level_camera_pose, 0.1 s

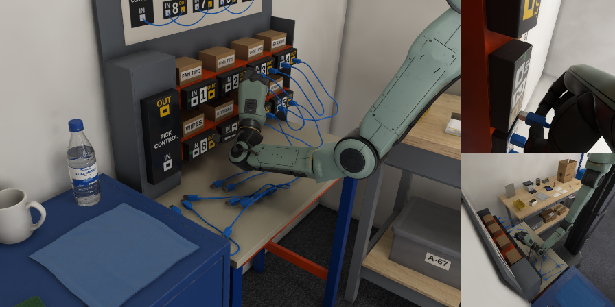R 82 449 1270, 25 -7 97, -4 -100 -6, 2, tips 24 40 129, 25 68 131, 8 55 75, -14 52 67. Base. Camera 714, 1 48 88, 100 -2 0
R521612567525493597496400494002t500500500i500500500m500500500r500500500 B500500500

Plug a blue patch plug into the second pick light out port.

R520612568524494597493400496000t502509496i502491495
